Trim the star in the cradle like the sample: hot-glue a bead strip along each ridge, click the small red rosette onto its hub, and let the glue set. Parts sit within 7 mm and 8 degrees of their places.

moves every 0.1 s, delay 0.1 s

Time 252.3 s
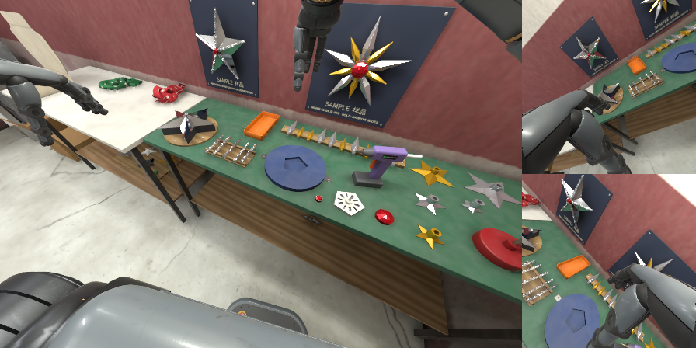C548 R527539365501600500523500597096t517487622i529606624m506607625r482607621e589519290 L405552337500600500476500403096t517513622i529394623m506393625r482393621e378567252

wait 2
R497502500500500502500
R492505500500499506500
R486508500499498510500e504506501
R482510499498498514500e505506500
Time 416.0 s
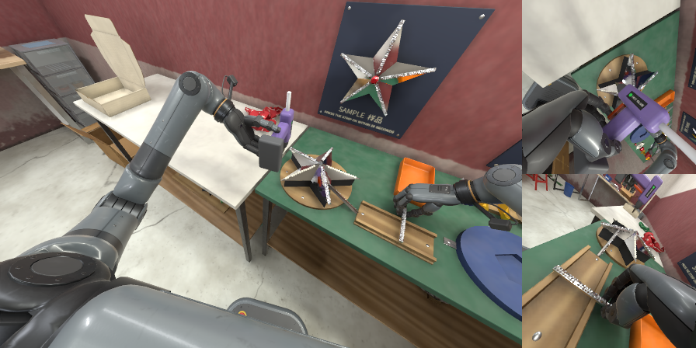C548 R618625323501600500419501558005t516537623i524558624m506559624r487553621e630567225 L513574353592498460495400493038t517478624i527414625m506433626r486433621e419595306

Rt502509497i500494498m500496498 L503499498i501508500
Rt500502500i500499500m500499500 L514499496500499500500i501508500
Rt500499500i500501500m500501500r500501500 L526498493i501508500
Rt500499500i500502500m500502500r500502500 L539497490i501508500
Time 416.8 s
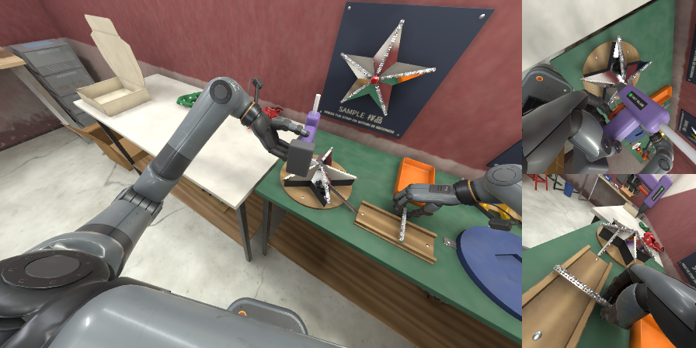C548 R618625323501600500419501558011t516534624i525561625m506562625r487556621e630567225 L535575347592499461495400493038t517478624i527414625m506433626r486433621e431595311

R494482491500498500500e502484492 L512515496i501508500
R486486480500496500500e501478483 L503509499i501508500
R480492473500494501500t501500500e500476479 Li501508500e502504498
R482496475500495501500 L499499499i501508500
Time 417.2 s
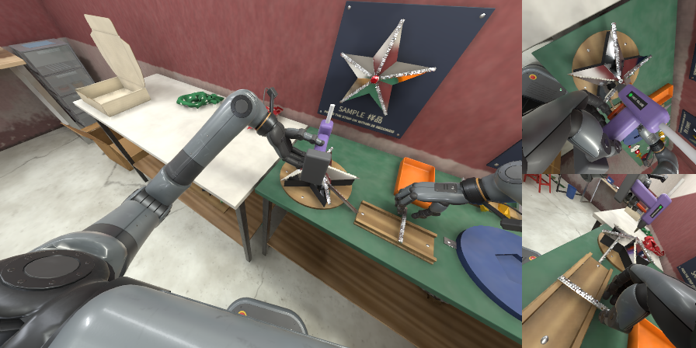C548 R615620319501600500417501556020t516529624i525565625m506565625r486565621e630561221 L541580346592499461495400493038t517478624i527414625m506433626r486433621e432597310

R488499482500496501500 Li501508500
R494499492 Li501508500
Li501508500
Li501508500
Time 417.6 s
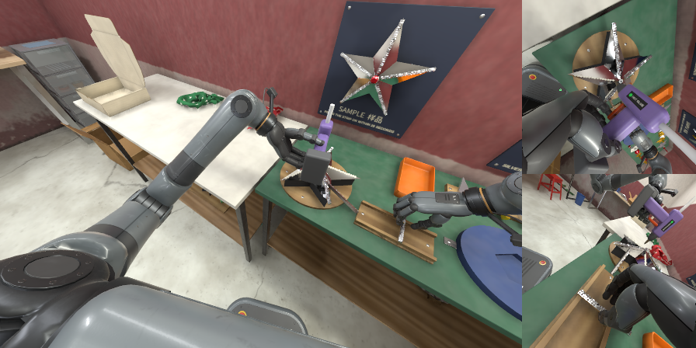C548 R610619311500600500414500550020t517529624i525565625m506565625r486565621e630554215 L541579346592499461495400493038t517478624i527414625m506433626r486433621e433598310

Li501508500
Li501508500
Li501508500
R501499499 Li501508500
Li501508500
Li501508500
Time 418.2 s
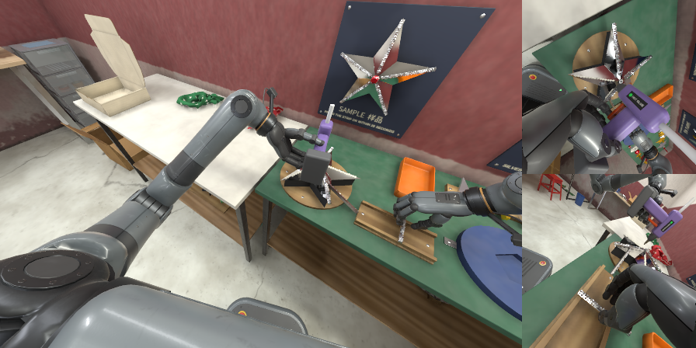C548 R610619311500600500414500550020t517529624i525565625m506565625r486565621e630554215 L541579346592499461495400493038t517478624i527414625m506433626r486433621e433598310

Li501508500
Li501508500
Li501508500
R500502499 Li501508500
R500504499500501499500 Li501508500
R501505499 Li501508500
R501505499 Li501508500
